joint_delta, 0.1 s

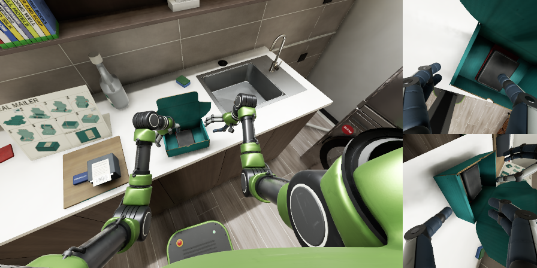R joints 15 18 87 16 -105 -85, 594 -206 1013, 21 79 -57, 15 55 82, 66, tips 0 -42 146, 12 42 147, -12 41 147. L joints -18 16 98 25 -81 131, 584 25 1023, 13 5 -99, 39 -92 0, 104, tips 0 61 145, 12 -60 147, -12 -60 147. Torso joints 749. Base. Camera 102 -19 1742, 53 -14 -84, -26 -97 0

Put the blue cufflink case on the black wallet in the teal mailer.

R500500499500500500499t500499500i500500500m500499500 L564461566485485533501t500500500i500500500m500500500 B500500500
